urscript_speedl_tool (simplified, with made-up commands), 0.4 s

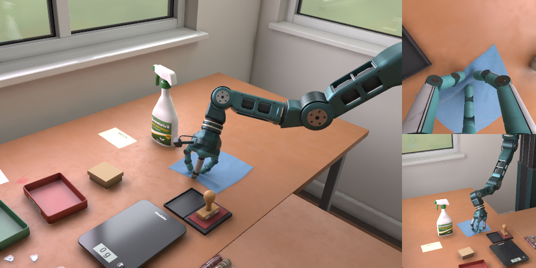R 34 684 977, -21 97 16, 17 -12 98, 22, tips 0 -18 153, 16 10 153, -18 10 152. Camera 703, 4 49 87, 100 -7 0

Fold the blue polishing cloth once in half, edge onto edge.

speedl(in_tool([-0.003, -0.008, 0.001, 0.00, 0.00, 0.00]), a=5)
rq_move(244)
set_thumb([0.000, 0.018, -0.002])
set_index([-0.014, -0.008, -0.001])
set_middle([0.011, -0.005, -0.001])
